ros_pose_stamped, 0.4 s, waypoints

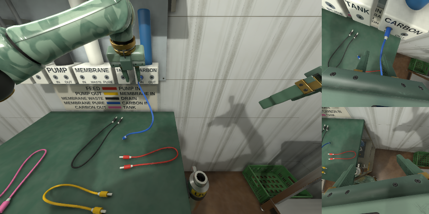R 425 -307 323, 52 20 -83, 34 -94 -1, 110. L 611 112 317, 45 3 -89, 11 -99 2, 34. Base. Head 0 33. Camera 187 0 454, 84 0 -55, 0 -100 0
right_pose: {position: {x: 0.4250, y: -0.3071, z: 0.3231}, orientation: {x: -0.943, y: -0.163, z: -0.285, w: 0.055}}
right_gripper: {position: 0.1100}
left_pose: {position: {x: 0.6112, y: 0.1116, z: 0.3166}, orientation: {x: -0.972, y: -0.055, z: -0.230, w: 0.002}}
left_gripper: {position: 0.0337}
base: {forward: 0.0000, left: 0.0000, turn_left: 0.000}
head: {pan: 0.000, tilt: 0.577}

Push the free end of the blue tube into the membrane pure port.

right_pose: {position: {x: 0.4263, y: -0.3074, z: 0.3224}, orientation: {x: -0.943, y: -0.163, z: -0.285, w: 0.055}}
left_pose: {position: {x: 0.5991, y: 0.1561, z: 0.2240}, orientation: {x: -0.970, y: -0.230, z: -0.076, w: 0.001}}
base: {forward: 0.0001, left: -0.0001, turn_left: 0.000}
